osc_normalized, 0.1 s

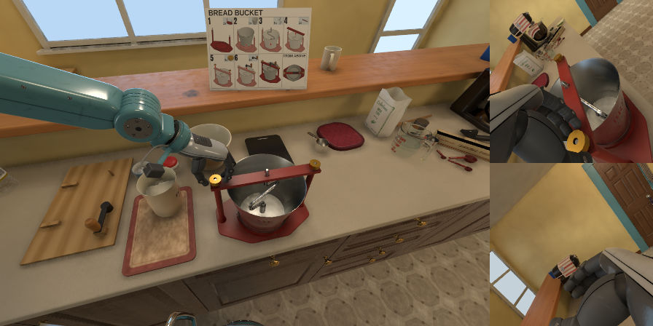R 506 -447 530, 99 0 -14, 0 -100 0, 40, tips 15 19 124, 21 74 125, 4 74 125. L 415 105 217, 0 1 -100, -46 89 1, 33, tips 15 -23 124, 24 -71 126, 6 -71 125. Base. Head 5 46. Camera 113 6 590, 70 6 -72, 8 -100 0

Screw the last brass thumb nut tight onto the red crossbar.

[0.000, 0.000, 0.000, 0.000, 0.000, 0.000, 0.16, 0.000, 0.000, 0.000, 0.000, 0.000, 0.000, 0.000, 0.000, 0.000, 0.000, 0.002, 0.000, 0.002, 0.004, 0.171, 0.32, 0.000, 0.000, 0.000, 0.000, 0.000, 0.000, 0.000, 0.000, 0.000, 0.000, 0.000, 0.000, 0.000, 0.000]
